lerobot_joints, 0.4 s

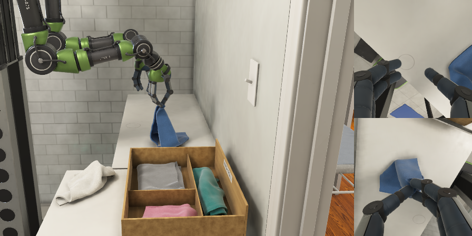R joints -11 0 101 11 -61 165, 528 -114 197, 3 2 -100, -91 -41 -4, 0, tips 0 -8 144, 12 4 146, -12 4 146. L joints 5 -10 108 33 -71 127, 456 195 178, 3 -2 -100, 71 -70 3, 38, tips 0 28 146, 12 -28 147, -12 -27 146. Torso joints 841. Base. Camera 494 -1484 602, 7 94 -32, 100 -7 1
{"right_j1.pos": -11.0, "right_j2.pos": 0.2, "right_j3.pos": 101.2, "right_j4.pos": 10.6, "right_j5.pos": -60.5, "right_j6.pos": 164.8, "right_grip.pos": 0, "right_thumb_x.pos": 0.0, "right_thumb_y.pos": -8.0, "right_thumb_z.pos": 144.1, "right_index_x.pos": 11.5, "right_index_y.pos": 4.1, "right_index_z.pos": 146.4, "right_middle_x.pos": -11.5, "right_middle_y.pos": 3.7, "right_middle_z.pos": 146.4, "left_j1.pos": 5.2, "left_j2.pos": -9.5, "left_j3.pos": 107.9, "left_j4.pos": 32.6, "left_j5.pos": -71.4, "left_j6.pos": 126.8, "left_grip.pos": 30, "left_thumb_x.pos": 0.0, "left_thumb_y.pos": 28.3, "left_thumb_z.pos": 145.5, "left_index_x.pos": 11.5, "left_index_y.pos": -27.5, "left_index_z.pos": 146.7, "left_middle_x.pos": -11.5, "left_middle_y.pos": -26.7, "left_middle_z.pos": 146.3, "t1.pos": 840.9, "forward.pos": 0.0, "left.pos": 0.0, "turn_left.pos": 0.0}

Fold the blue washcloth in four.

{"right_j1.pos": -6.0, "right_j2.pos": -4.5, "right_j3.pos": 99.4, "right_j4.pos": 12.6, "right_j5.pos": -54.5, "right_j6.pos": 161.4, "right_grip.pos": 0, "right_thumb_x.pos": 0.0, "right_thumb_y.pos": 20.5, "right_thumb_z.pos": 126.2, "right_index_x.pos": 11.5, "right_index_y.pos": -20.3, "right_index_z.pos": 131.5, "right_middle_x.pos": -11.5, "right_middle_y.pos": -21.1, "right_middle_z.pos": 131.5, "left_j1.pos": 1.4, "left_j2.pos": -10.9, "left_j3.pos": 108.7, "left_j4.pos": 30.1, "left_j5.pos": -68.0, "left_j6.pos": 131.4, "left_grip.pos": 31, "left_thumb_x.pos": 0.0, "left_thumb_y.pos": 28.5, "left_thumb_z.pos": 145.3, "left_index_x.pos": 11.5, "left_index_y.pos": -27.6, "left_index_z.pos": 146.1, "left_middle_x.pos": -11.5, "left_middle_y.pos": -27.0, "left_middle_z.pos": 146.3, "t1.pos": 840.9, "forward.pos": 0.0, "left.pos": 0.0, "turn_left.pos": 0.0}
